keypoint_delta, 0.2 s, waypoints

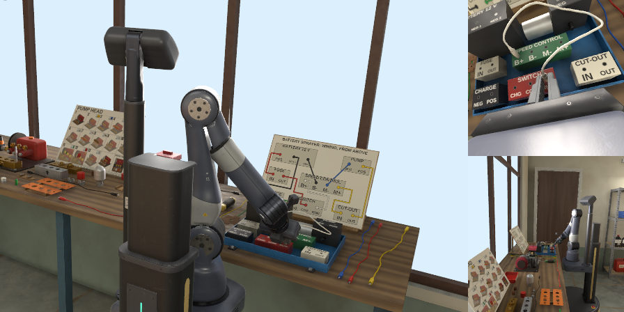R 203 614 1310, 31 70 65, 90 1 -43, 11. Base. Camera 674, 2 26 96, 100 -7 0

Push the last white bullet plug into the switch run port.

R500500500509500496490500505 B500500500
